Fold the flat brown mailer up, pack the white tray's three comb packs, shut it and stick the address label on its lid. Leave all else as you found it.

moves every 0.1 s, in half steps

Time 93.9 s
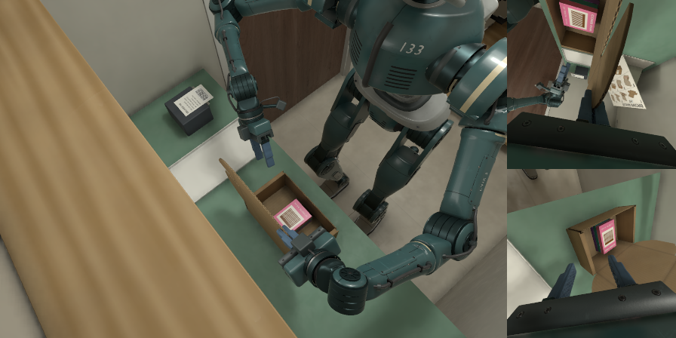C564 R489733363521577440547438437060e466690467 L500700302451557565421501439003e587701297

R455474527461502471500
R448468511455502469500
R442464497452502466500
R440462487451502465500
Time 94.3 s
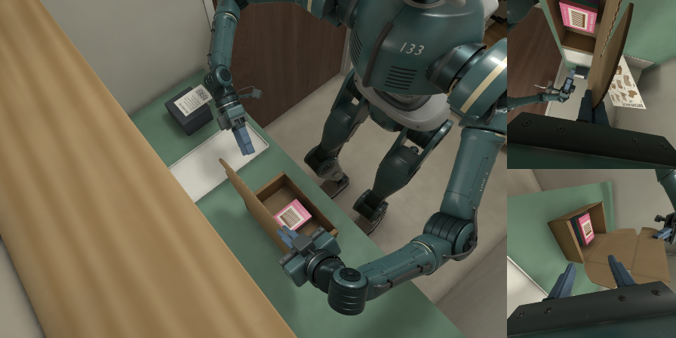C564 R477726365535547419528412461060e471690483 L500700302451557565421501439002e587702297

R442462483451502465500
R443462485452502469500
R439464480455502472500e526580461
R434470474461502474500e525584438
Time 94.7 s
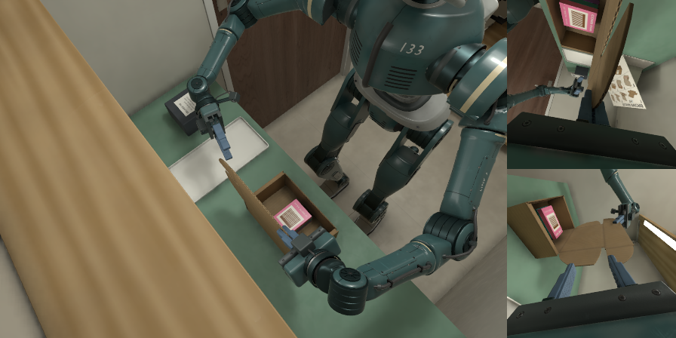C564 R464719361540508409505400493060e476704479 L500700302451557565421501439002e587702297

R437482456477500484500e510562419
R447494439493500493500e491528414
R487498427e489512427
R526500426e497510448
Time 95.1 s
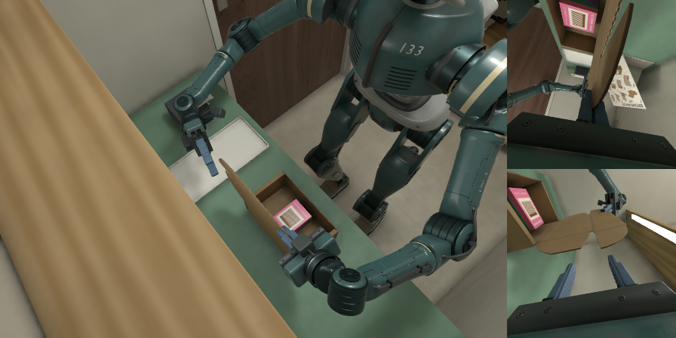C564 R457717347540500409500400500060e477713462 L500700302451557565421501439002e587702297

R528498453e501506473
Re501502493
R500500500
hold
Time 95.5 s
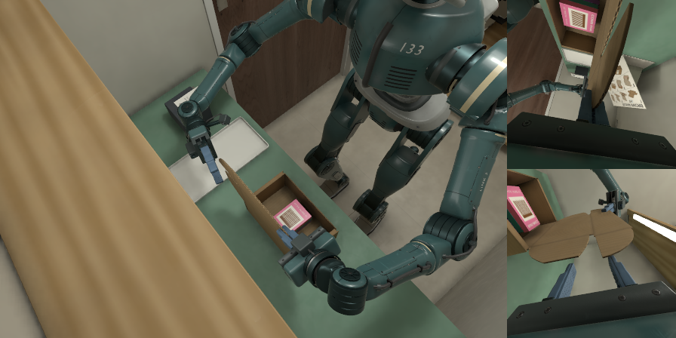C564 R460717344540500408500400500060e477714458 L500700302451557565421501439002e587701297

R506500500
R523500502500492500500
R543500507500484500500
R553500514500482500500
